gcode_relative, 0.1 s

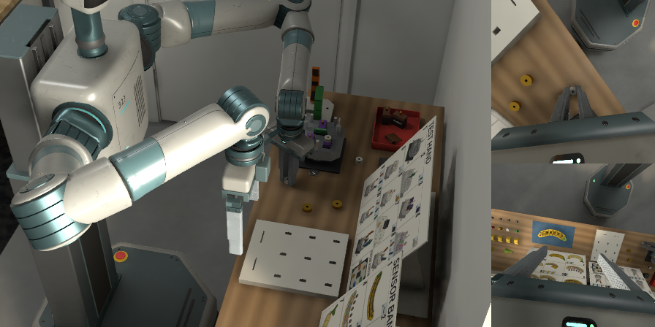R 484 -360 414, 0 0 -100, 0 100 0, 128. L 482 169 17, 0 0 -100, -86 51 0, 18. Base. Camera 702 -1270 1435, -17 71 -68, 98 22 -1

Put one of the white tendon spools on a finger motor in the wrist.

T2 G91 G1 X2.6 Y5.5 Z19.8 A0.1 B0.1 C1.0 S0.1
